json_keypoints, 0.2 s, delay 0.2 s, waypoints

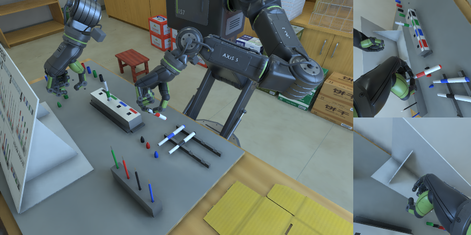R 615 9 985, 1 0 -100, 99 -11 1, 9, tips 18 30 106, 18 65 107, 6 43 74, -10 40 66, -22 39 60. L 493 202 937, 49 35 -80, -41 90 14, 0, tips 17 -36 106, 19 -53 108, 7 -45 63, -10 -42 56, -22 -42 51. Base. Camera 790 610 1361, -52 -54 -66, -70 72 -3
{"right": {"points": [614.6, 9.1, 1104.7, 600.8, 10.6, 984.6, 630.0, 7.5, 984.8], "thumb": [17.6, 29.6, 106.3], "index": [17.8, 64.6, 107.3], "middle": [6.1, 43.3, 74.5], "ring": [-9.7, 40.0, 66.0], "little": [-21.5, 39.2, 59.6]}, "left": {"points": [434.1, 160.3, 1032.5, 488.9, 210.9, 938.0, 497.1, 192.9, 935.2], "thumb": [17.4, -35.9, 106.1], "index": [18.9, -53.3, 108.0], "middle": [6.7, -44.7, 62.8], "ring": [-10.4, -42.1, 56.3], "little": [-21.9, -41.5, 50.6]}, "base": [0.0, 0.0, 0.000]}

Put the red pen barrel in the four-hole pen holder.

{"right": {"points": [615.0, 10.7, 1104.3, 600.7, 11.2, 984.2, 630.0, 8.4, 984.3], "thumb": [18.0, 29.4, 105.8], "index": [17.7, 64.7, 107.3], "middle": [6.0, 43.2, 74.5], "ring": [-9.8, 40.1, 65.3], "little": [-20.5, 39.2, 59.7]}, "left": {"points": [418.4, 50.7, 1030.3, 495.1, 130.2, 982.3, 508.3, 114.7, 981.9], "thumb": [18.3, -41.5, 103.7], "index": [19.9, -47.5, 104.7], "middle": [6.7, -44.5, 62.6], "ring": [-10.4, -42.0, 56.6], "little": [-21.5, -41.5, 50.5]}, "base": [0.7, -0.8, 0.000]}
